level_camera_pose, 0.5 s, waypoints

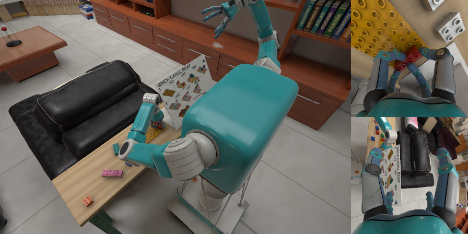R 162 353 910, -81 54 -20, -24 0 97, 126, tips 0 -73 123, 72 0 123, 0 72 123, -72 0 123. L -113 835 704, 8 99 10, -72 -1 70, 57, tips 0 34 122, 19 0 118, 0 -36 122, -3 0 110. Base. Camera 858, -1 74 67, 100 2 0
R540588478419554480476500597126t500500500i500500500m500500500r500500500 L472709426508599510428499570057t500500500i500500500m500500500r500500500 B500500500

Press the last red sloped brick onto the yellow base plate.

R540589478419554479476501597126 L472709426509599510428499570042t500474490i482500491m500538483r497500503
